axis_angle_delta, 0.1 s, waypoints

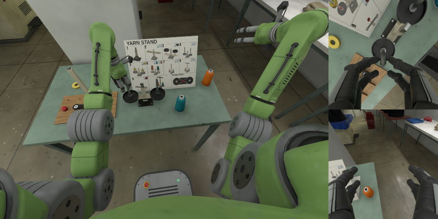R 621 -471 347, 83 -17 -53, -21 -98 -1, 116, tips 18 -66 147, 18 66 147, -18 66 146, -18 -66 147. L 573 146 162, 1 -1 -100, -84 -54 0, 19, tips 19 18 147, 18 -18 147, -18 -18 146, -18 18 146. Base. Camera 102 -10 650, 53 -6 -85, -12 -99 0

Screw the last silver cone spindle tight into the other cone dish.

right position: 0.0 0.0 0.0; rotation: -0.48 -0.42 0.77 0.6; gripper: 11.7; thumb: 0.0 0.0 0.0; index: 0.0 0.0 0.0; middle: 0.0 -0.1 0.0; ring: 0.0 0.0 0.0
left position: -0.8 -1.3 0.0; rotation: -0.01 0.00 1.00 51.6; gripper: 2.0; thumb: 0.0 0.0 0.0; index: 0.0 0.0 0.0; middle: 0.0 0.0 0.0; ring: 0.0 0.0 0.0
base: 0.0 0.0 0.0
